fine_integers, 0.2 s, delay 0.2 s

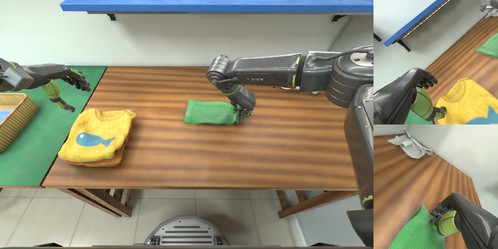R 533 -205 24, 9 -2 -100, -11 -99 1, 0, tips 16 37 124, 21 53 126, 4 52 127, -13 47 122, -28 49 109. L 446 314 174, 15 -11 -98, -95 25 -17, 61, tips 15 -9 124, 21 -84 125, 4 -84 125, -13 -85 122, -27 -87 109. Base. Head 0 52. Camera 98 1 488, 62 0 -78, 0 -100 0
53289,-20539,2380,31236,-1657,1438,25,1573,3698,12410,2137,5269,12599,369,5178,12716,-1310,4742,12151,-2766,4862,10922,44616,31436,17449,-18752,24430,-2813,6057,1502,-872,12400,2066,-8421,12523,367,-8437,12485,-1278,-8526,12188,-2721,-8691,10948,0,0,0,-9,8992

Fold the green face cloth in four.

53468,-18775,4622,31236,-1656,1452,0,2051,7742,10180,1838,2755,11391,505,3636,11838,-1288,4640,12187,-2771,4860,10923,44580,31475,17454,-18752,24428,-2826,6085,1504,-886,12402,2026,-8466,12469,366,-8508,12458,-1274,-8531,12184,-2725,-8695,10962,-7,10,0,14,8987
